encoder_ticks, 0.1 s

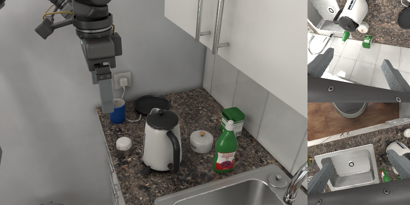R joints 156 -6 -118 98 -38 59 -153, 385 45 504, 0 0 -100, 0 100 0, 110. L joints 26 98 9 108 -76 28 101, 439 511 470, 56 -38 -73, 38 91 -18, 96. Torso joints 909. Camera 328 -443 785, 27 80 -54, 94 -33 -1
3824,1977,706,3165,1619,2723,308,110,2346,3164,2146,3282,1181,2361,3202,96,909

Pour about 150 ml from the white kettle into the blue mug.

3824,1976,707,3164,1619,2723,308,110,2525,3111,2016,3282,1142,2334,3171,96,909
